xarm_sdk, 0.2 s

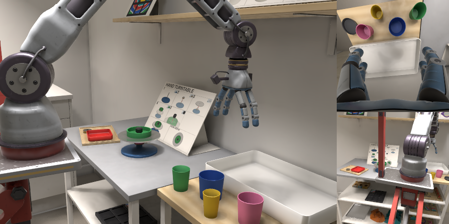R 766 -127 270, 0 0 -100, 0 100 0, 126, tips 18 -74 147, 18 74 147, -18 74 147, -18 -74 147. Base. Camera 139 -914 523, 44 87 -24, 89 -45 1
arm.set_servo_cartesian([766.1, -127.5, 270.3, 179.9, 0.0, 180.0])
arm.set_gripper_position(850)
arm.move_thumb(18.4, -73.8, 146.7)
arm.move_index(18.4, 73.6, 146.7)
arm.move_middle(-18.4, 73.6, 146.7)
arm.move_ring(-18.4, -73.6, 146.7)
base.move(0.0, 0.0, 0.0)

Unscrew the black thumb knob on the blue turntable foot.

arm.set_servo_cartesian([766.0, -127.2, 270.5, 180.0, 0.0, 180.0])
base.move(-5.1, 51.9, -2.2)
